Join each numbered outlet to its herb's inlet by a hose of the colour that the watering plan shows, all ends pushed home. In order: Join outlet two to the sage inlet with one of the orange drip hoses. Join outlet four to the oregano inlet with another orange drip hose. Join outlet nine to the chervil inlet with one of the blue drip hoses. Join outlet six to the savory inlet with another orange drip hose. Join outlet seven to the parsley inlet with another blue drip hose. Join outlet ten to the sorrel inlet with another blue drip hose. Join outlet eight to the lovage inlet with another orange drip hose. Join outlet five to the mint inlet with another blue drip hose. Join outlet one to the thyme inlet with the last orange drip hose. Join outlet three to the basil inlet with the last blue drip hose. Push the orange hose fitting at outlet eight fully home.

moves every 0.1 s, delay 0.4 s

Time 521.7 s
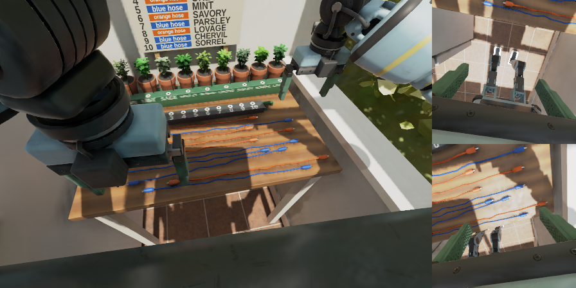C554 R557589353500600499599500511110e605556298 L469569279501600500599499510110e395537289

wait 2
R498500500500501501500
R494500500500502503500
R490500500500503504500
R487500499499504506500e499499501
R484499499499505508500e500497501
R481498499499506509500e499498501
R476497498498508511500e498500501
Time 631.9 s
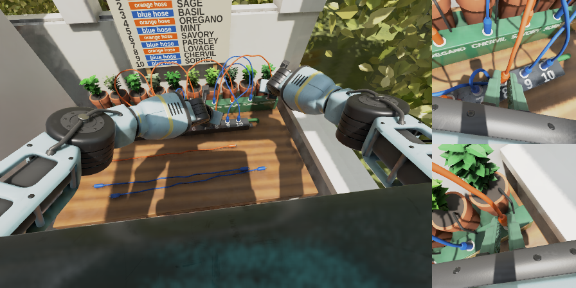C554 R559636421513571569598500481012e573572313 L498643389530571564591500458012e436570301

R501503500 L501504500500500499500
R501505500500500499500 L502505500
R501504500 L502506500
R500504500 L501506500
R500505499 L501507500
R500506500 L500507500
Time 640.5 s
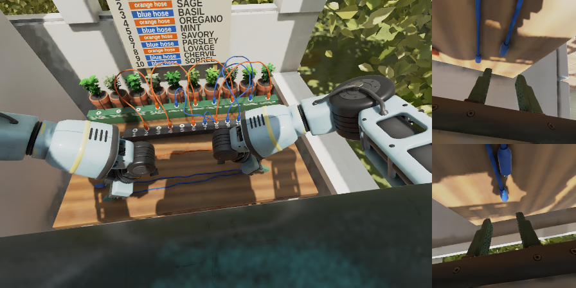C554 R541647333570570513482500598039e566566316 L409647308431571487519500402039e394556294

R500515501 L500515501
R500514499 L500513500
R500508500 L500509500
R500505500 L500505500
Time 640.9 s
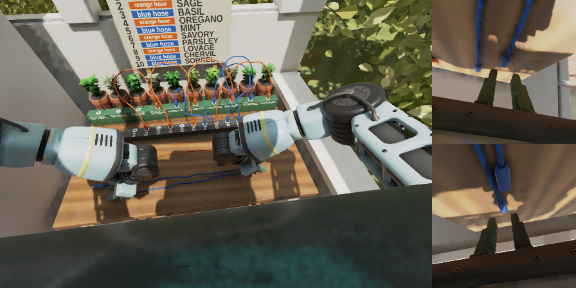C554 R541653334570570512482501598023e564570315 L409653309431571487518500402023e394562294

L500502500
L500502500
R500504500500500501500
R500504500500500501476 L500502500500500500476
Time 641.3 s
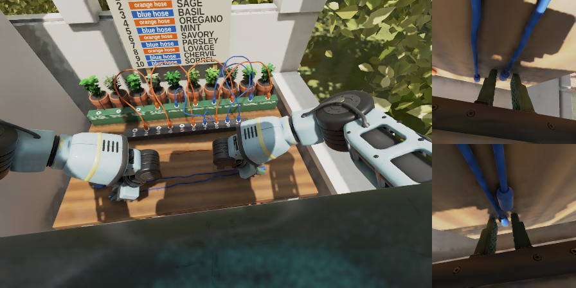C554 R541658335570570513482500598024e562573314 L409659310430571487518500402023e396566294

hold
hold
hold
hold
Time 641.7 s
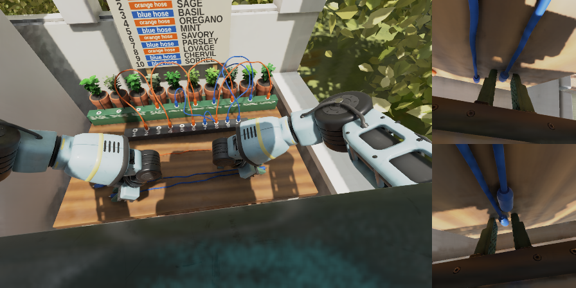C553 R541658335570570513482500598023e562574314 L409659310430570487518500402023e396567294

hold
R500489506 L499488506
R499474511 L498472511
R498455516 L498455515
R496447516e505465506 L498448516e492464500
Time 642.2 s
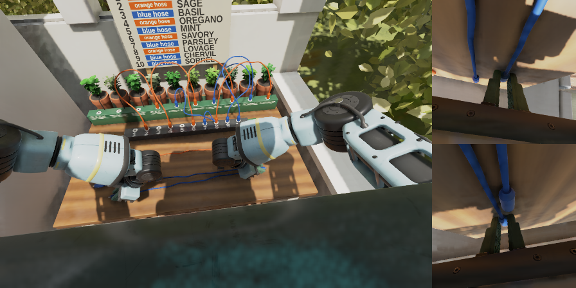C553 R541658335570570513482501598013e562574315 L409659310430570487518500402013e396567294

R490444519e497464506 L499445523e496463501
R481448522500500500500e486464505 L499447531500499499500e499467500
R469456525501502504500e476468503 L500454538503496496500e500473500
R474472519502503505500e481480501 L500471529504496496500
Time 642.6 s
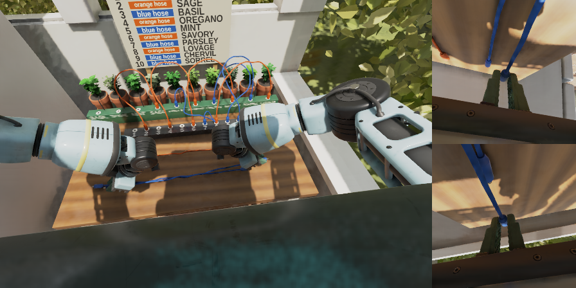C554 R540645339569571513482500598013e565567316 L409645314430571488518500402014e393559294

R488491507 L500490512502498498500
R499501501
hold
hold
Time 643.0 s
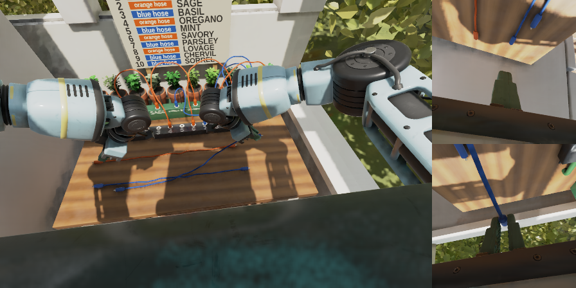C554 R530624350567573513484498599013e560551318 L409623328434574488521503402000e392545294

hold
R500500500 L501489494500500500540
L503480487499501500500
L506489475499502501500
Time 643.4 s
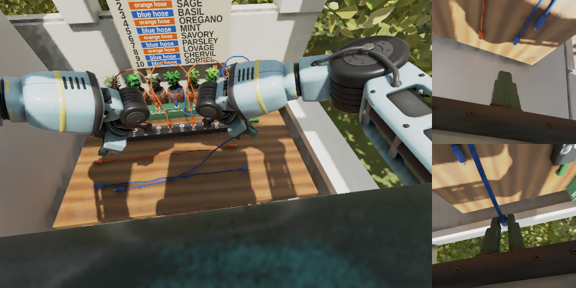C554 R529623350566574513484497599013e558550318 L409622330434574488522503402000e392544294

L507509466498502502500
L505532473498502502500
L502548485498502502500e510527507
L501552493498502502500e514530509
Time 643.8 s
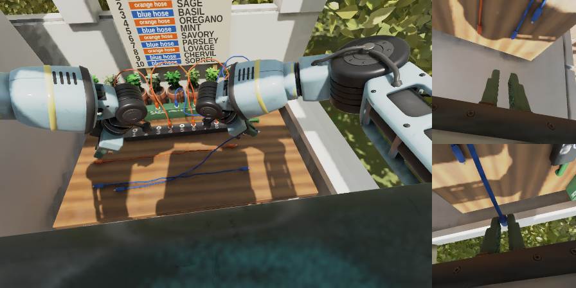C554 R529623351566574513484497599013e558550318 L410617326434574488521503402023e391541293

L501547496499502502500e514529507
L501538497499502501500
L500527498
L500516499
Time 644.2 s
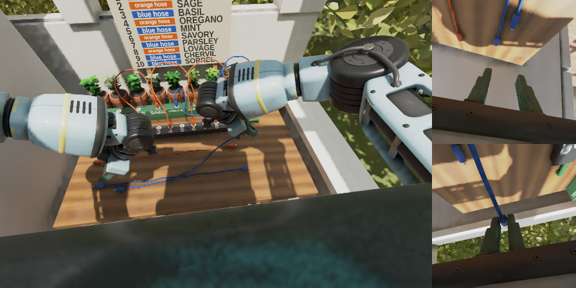C554 R529623351566574513484497599013e558550318 L411632316431572489517501402040e391547293

hold
hold
hold
L500509501500500500482
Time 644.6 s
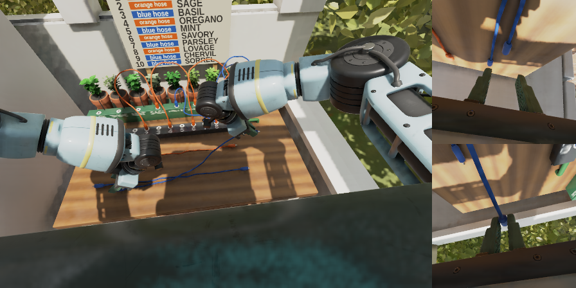C554 R529623351566574513484497599013e558550318 L411647315430570489515500401040e396558295

L499517502500499500500
L499520502
L500518502
L500516500
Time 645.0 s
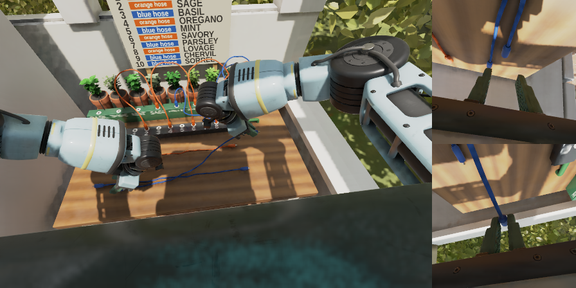C554 R529623351566574513484497599013e558550318 L412648315430571489515500401039e396559295

L500513500
L500509500
L500505500
hold
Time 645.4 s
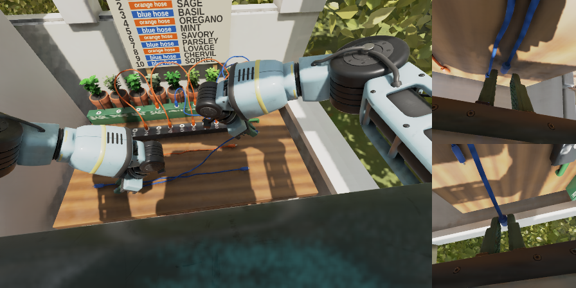C554 R529623350566574513484497599013e558550318 L412656316430571488516500401022e399565295

hold
L500503500500500499478
hold
hold
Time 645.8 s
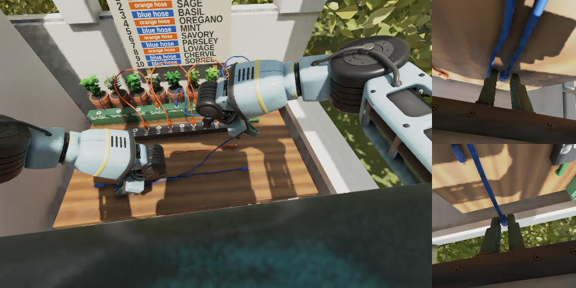C553 R529623351566574513484497599012e558550318 L411659316430570488516500401022e400567296

hold
hold
hold
R489501505 L501488505
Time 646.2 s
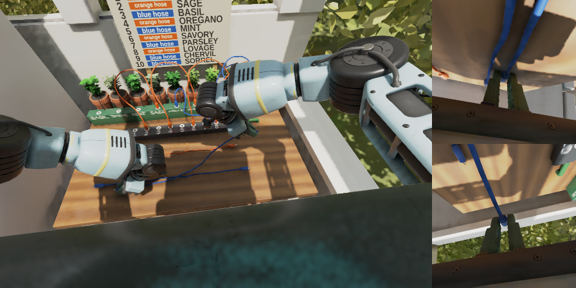C553 R529623351566574512484497599012e558550318 L412659316430571488516500401013e400567296

R479503511501501502500 L502472512
R472504514503504507500 L503455519
R471505514504507512500 L505448521501499500500
R473505513505508516500 L506446525505496495500
R477505512507509518500 L504449527509492490500
R478504511507510518500 L502457527511488486500
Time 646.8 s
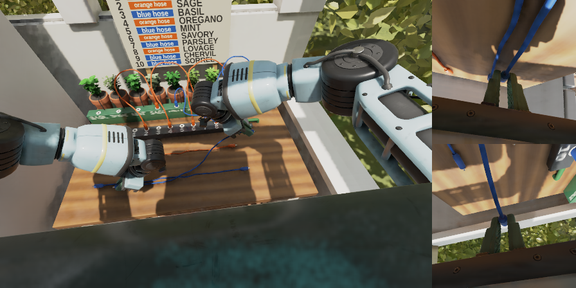C554 R525624353566574512485497599012e553551318 L412653318431571489516500401012e399564296

R478504510506510518500 L501466526512486483500
R478504511506510518500e507501501 L500470526512484482500e481484488
R478504511507509518500 L499471528511484482500e485486489
R478503511507509518500 L499471530510483482500
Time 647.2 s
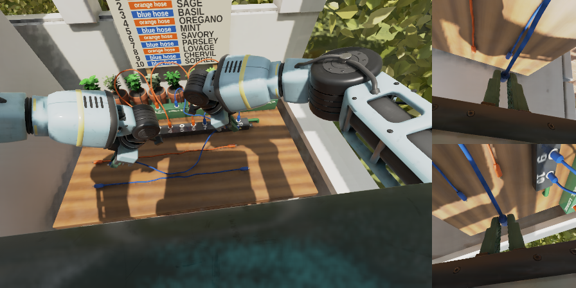C554 R514626359550586512499487599012e550554318 L414631329437577490522506403012e394550295

R479503511506510518500 L499472531509482483500
R479505510505510518500 L499476532509482483500
R478504511506509518500 L499478534510482484500
R478503511507509518500 L498482536511481485500
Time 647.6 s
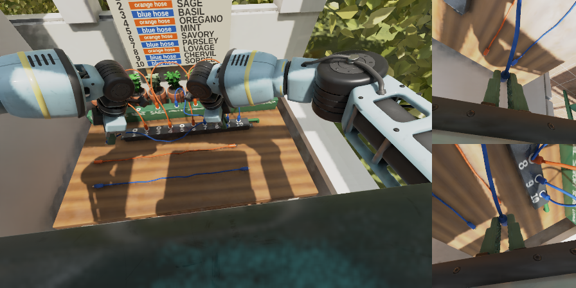C554 R504628363528595515518479596012e553555318 L415616340461592492546512412012e386543290

R478504510507510518500 L498488538512481486500
R478504511506510518500 L498495538513481487500e502504502
R478504511506510518500 L498500538515482488500e500505501
R479503511506509517500 L497504537516482489500
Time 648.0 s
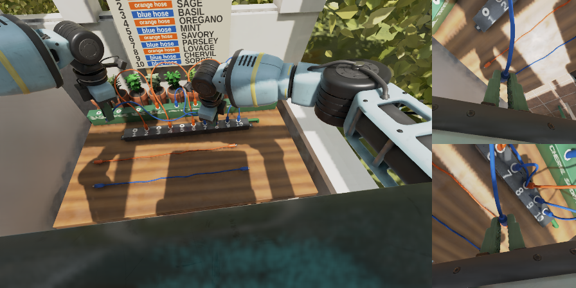C554 R495629369505597522537478590012e556559318 L414605355487599498571508430012e384542288

R478503511507509517500 L497509536516482489500
R478504511507510518500 L497514539516482489500
R478507510506510518500e499515496 L497521543517484489500
R477508511506509518500 L498533545518489493500
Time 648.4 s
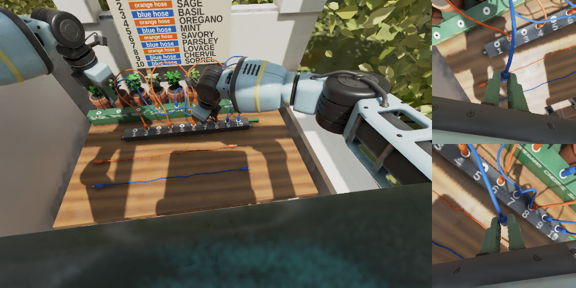C554 R485631373484593532556482581012e559564317 L414602371506599516589502454012e385544289

R476509512506509517500 L498544543519494498500
R475515513505507513500 L498551532520498502500
R474519513504504508500 L499550520520500503500e507533498
R478519510502502503500 L499543510514500502500
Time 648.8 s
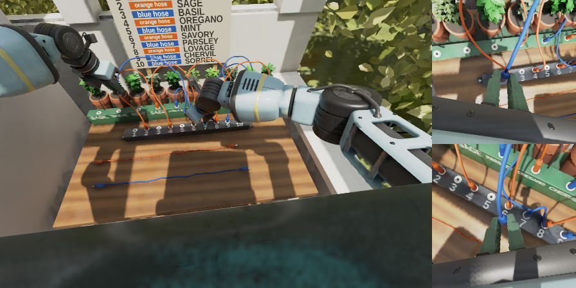C554 R476633378467583545571490570012e559570315 L413607388515590540597493478012e387551291

R484516507 L500533505507500501500
R493510504 L501519503503501501500
hold
hold
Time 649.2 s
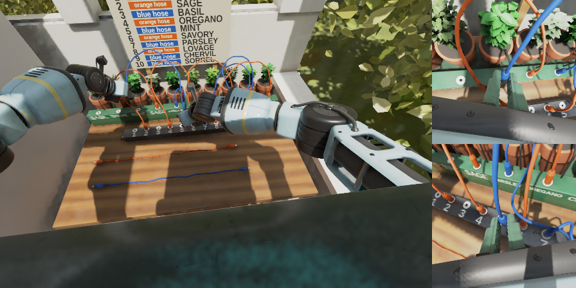C554 R465639384457572554578500562012e550578312 L412627402514575564598498482012e393566292

L501500499
hold
hold
hold
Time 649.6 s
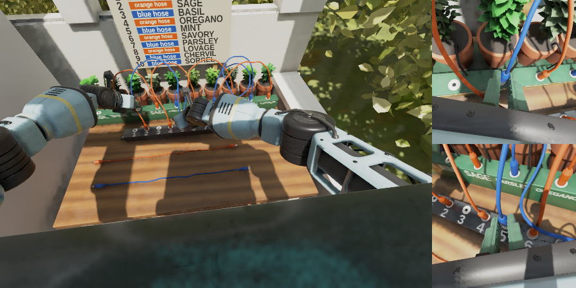C554 R461644386457571555579500562012e543581310 L412636404513571569598500481012e397572293

hold
hold
hold
hold
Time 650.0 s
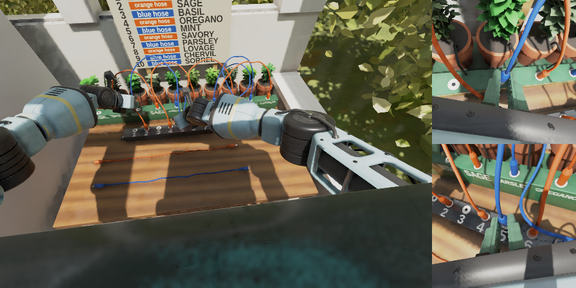C554 R461644386457571555579500562012e543581310 L412636403513571569598500481012e397572293

hold
hold
hold
hold
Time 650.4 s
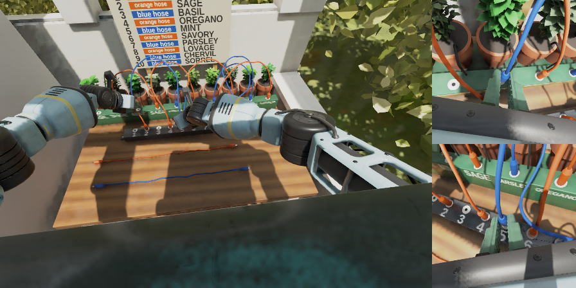C554 R461644386457571555579500562012e543581310 L412636403513571569598500481012e397572293

hold
hold
hold
R499501500 L500501500
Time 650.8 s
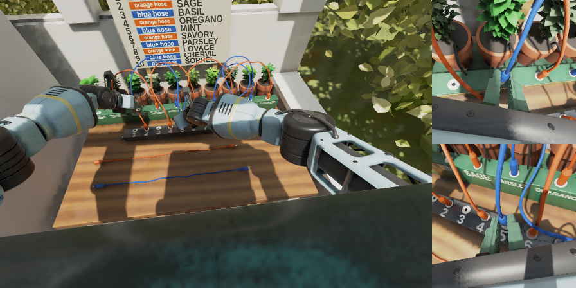C554 R461644386457571555579500562012e543581310 L412636403513571569598500481012e397572293

R499503501 L499503501
R499505501 L499504502
R499506501 L500505502501500500500
R499506500 L500505501
R499506500 L500506500
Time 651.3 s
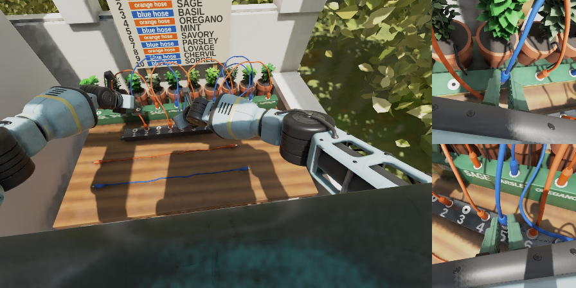C554 R461644386457571555579500562012e543581310 L412636403513571569598500481012e397572293

R500506500501500499500 L500505500
R500506500 L500506500
R500506500500500500500 L500505500
R500505500 L500506500
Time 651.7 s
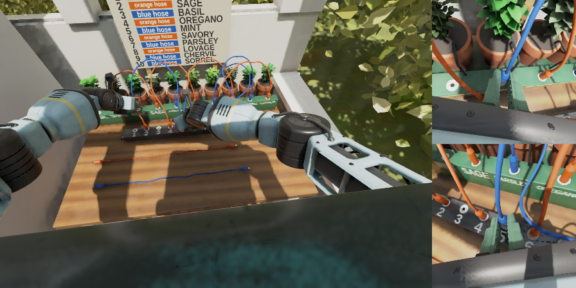C554 R461646386457571555579500562012e541582309 L412639404513571570598500481012e399574293

R500506500 L500507500
R500508500 L500508500
R500509500 L500509500
R500511500 L500510500
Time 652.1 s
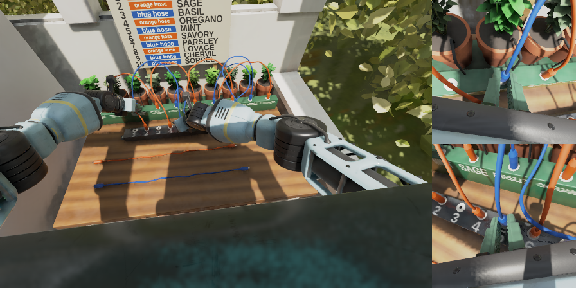C554 R461649386457571556579499562012e539583309 L412641404513570570598500481012e400575293

R500512500 L500512500
R500510500 L500511500
hold
R500507500 L500507500
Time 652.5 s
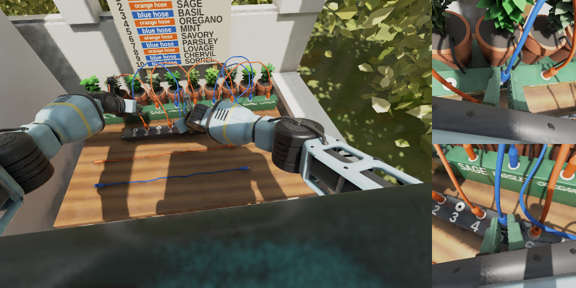C553 R461650387457570556579499562012e538584309 L411642405513570571598500482012e402577294

R500505500 L500504500
R500502500 L500502500
R500500500 L500500500
L500499500
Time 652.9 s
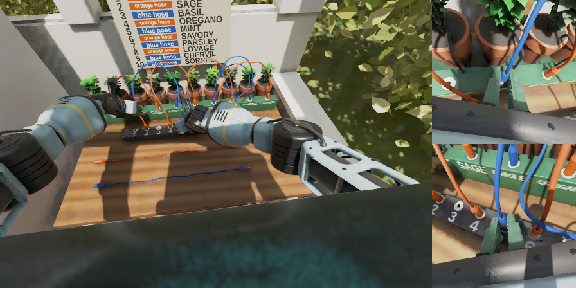C553 R461651387457570557579499562012e537585308 L411643405513569571598500482012e403578294

hold
hold
hold
hold
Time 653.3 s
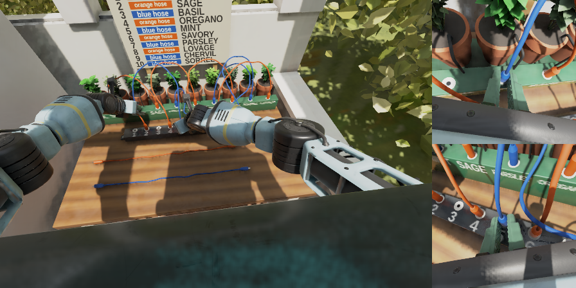C554 R461650386457571556579499562012e539584308 L412642404513570570598500481012e402577293

R500499499500500500514 L500499500500500500514
hold
R500500499
hold
R500502499
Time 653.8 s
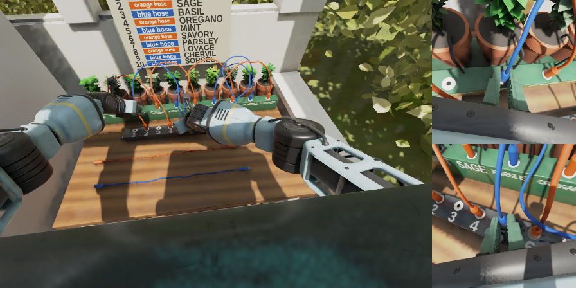C554 R461650386457571555579499562012e539584308 L412642404513571569598500481012e402577293

hold
hold
hold
R501500499 L500500498
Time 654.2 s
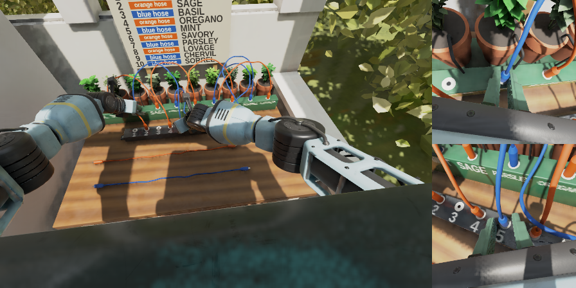C554 R461650386457571556579499562026e539584308 L412643404513571569598500481012e402577293

R506493494e516495507 L498490492
R510487488 L496480485
R519483481499499497500 L497466481499501501500e460469487
R526484474497497494500 L499455482498502502500e465463488
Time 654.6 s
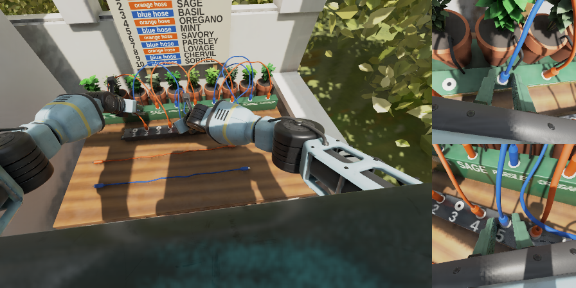C554 R461650386457571556579499562026e538584308 L412642404513571570598500481026e402577293

R528486475494495490500 L499449487494506506500
R525492477491493485500 L500453492489510512500
R521494481490492482500 L500458496487513515500
R521496483490492482513 L501464497486515516513
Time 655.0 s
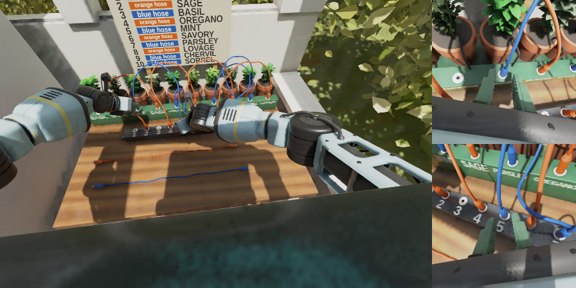C554 R465646381458572555578498562026e550581311 L411633399513571569598501481026e389569289

R520498484490492482500 L501467495486515516500
R520498484490491481500 L502467492486515516500
R520498484490491481500 L500470486486514517500
R521499485491492482500 L499476481487514517500e511475505
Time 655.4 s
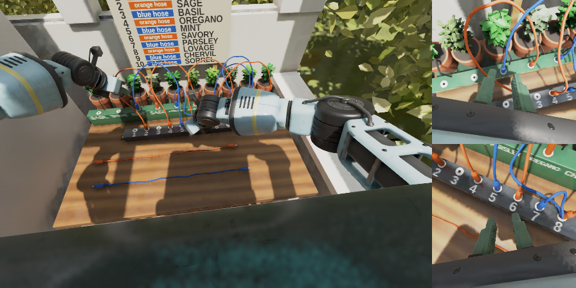C554 R476641371469585543571491569026e559573314 L410613395509580559594513468026e385554289

R521500485491492482500 L498486475487514517500
R521500485490492482500e487489501 L499496470486514517500
R522501486490492481500 L498506469486514516500
R522501487491492482500 L497512471487514516500
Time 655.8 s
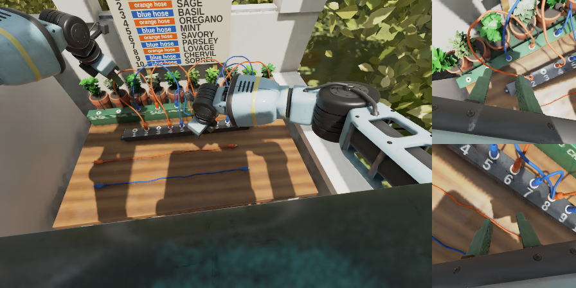C554 R485639364489596527559484579039e557567316 L410599391499591541579526445039e392545294

R522503486491492482500 L498518472486514517500
R522504487490492482500 L499520473486514517500
R522504488491492482500 L499521476487513517500
R522504487491492482500 L498524478487513516500
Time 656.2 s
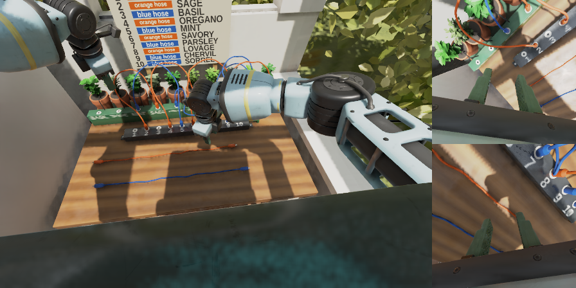C554 R494639358512598513544482588039e553563317 L409596380482595525558531424039e392538293

R522504487491492482500 L499526479486514516500e512505507
R522504487491492482500 L499527481486514517500
R525505486491492482500 L499528482487514517500
R529505484491492482500 L499530481487514516500
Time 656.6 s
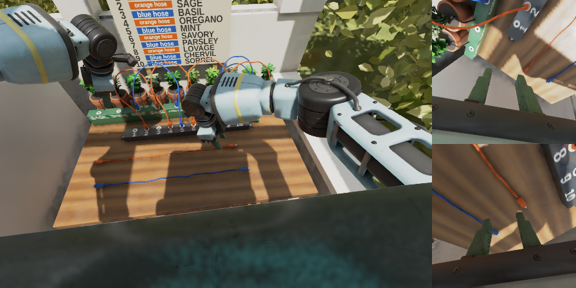C554 R503641352537593503529486595039e547564316 L408605368461591513532527409039e393539294

R535506480493495486500 L499537477489511514500
R541508477496497493500e531498506 L498544473492508511500
R542508478499499497500 L499548470495505506500e497529499
R538506479 L499546471e493530495
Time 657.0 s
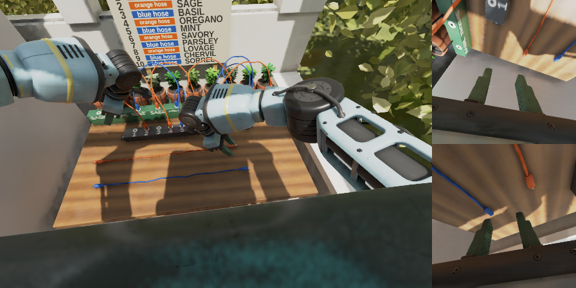C554 R513643346560580496514494599039e542567315 L407616360441581506507513401039e399542297

R529504483 L498539476
R522503488 L498529483500500500500
R513504492 L499518490
L500506496
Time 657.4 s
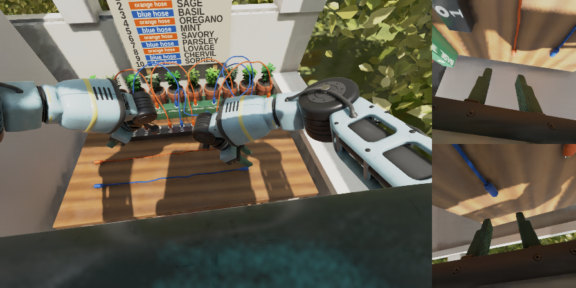C554 R530645336570571495508500600039e553567316 L407634348430571505493500400039e401552298

hold
R500499500
hold
R500500500
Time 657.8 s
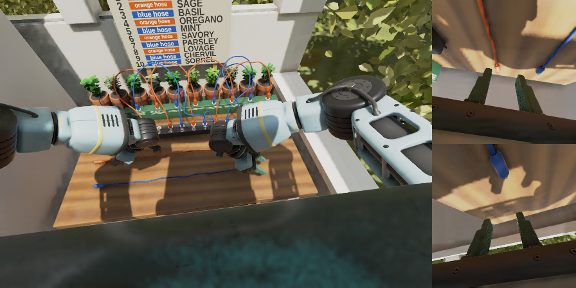C554 R540647330571571495508500600039e563566316 L406648341429571505492500400039e400561297

B506499508
B519498525
B534497543
R499502505499500500500 B543496554
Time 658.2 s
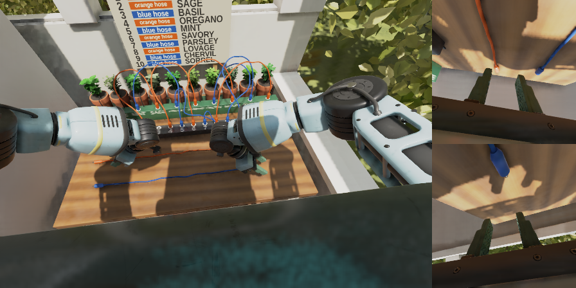C554 R540647330571571494508500600039e563566316 L406648340429571505492500400039e399561297

B545496556
B540497550
R500499497 B528498536
B513499516
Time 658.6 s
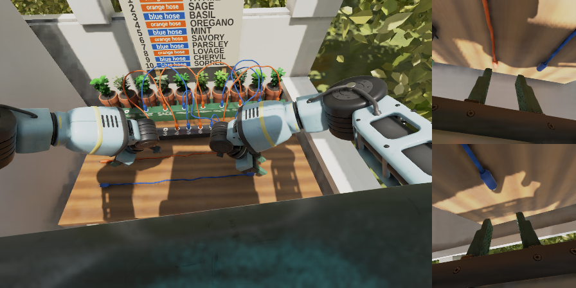C553 R540647331571571495508499600039e563566318 L406647341429571506492500400039e399561298

hold
hold
hold
hold
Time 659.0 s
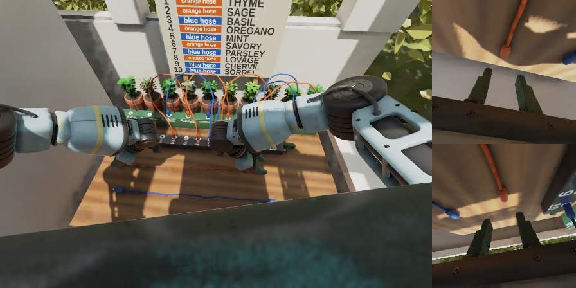C554 R540648330571571494508500600039e563566315 L406648340430571505492500400039e399560295

hold
hold
hold
R502508500500500500484 L503508502500501500484
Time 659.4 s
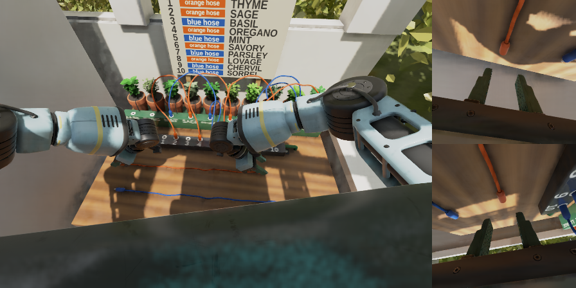C553 R540647331571571494508500600039e563566317 L406647341429571505492500400039e399561297

R504516500500501500500 L506517505
R503519500 L505520504500501500500e508519500
R501517501 L503518503e503520497
R500515500 L500516500
